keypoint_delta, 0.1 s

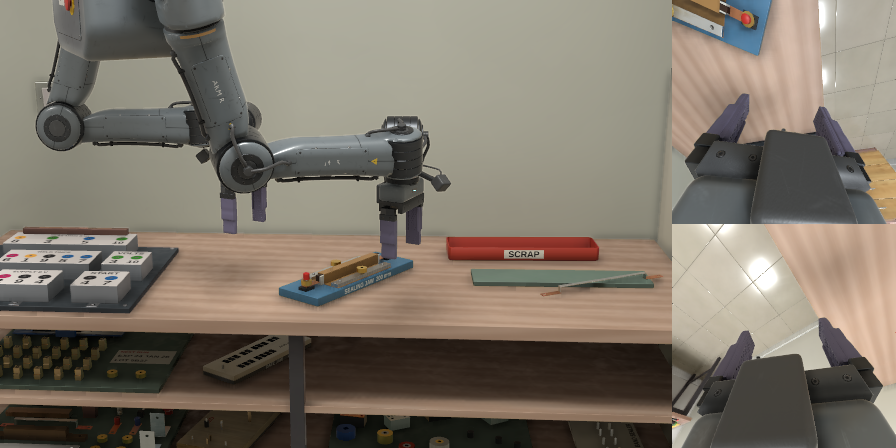R 119 533 1779, 0 100 0, 49 0 87, 94. L -191 533 1952, 0 100 0, -49 0 -87, 94. Base. Camera 713, 0 27 96, 100 1 0

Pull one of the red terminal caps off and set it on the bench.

R500500500500500500500500500 L500500500500500500500500500 B521462569
